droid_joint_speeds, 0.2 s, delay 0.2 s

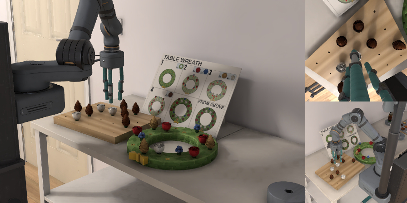R joints 37 -68 36 108 -11 42 12, 497 92 108, -1 0 -100, 14 -99 0, 49. Torso joints 784. Camera -645 -1271 649, 68 67 -30, 70 -71 1

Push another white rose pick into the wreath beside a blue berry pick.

[0.03, -0.03, 0.10, 0.03, 0.04, -0.15, 0.04, 0.62, 0.000]
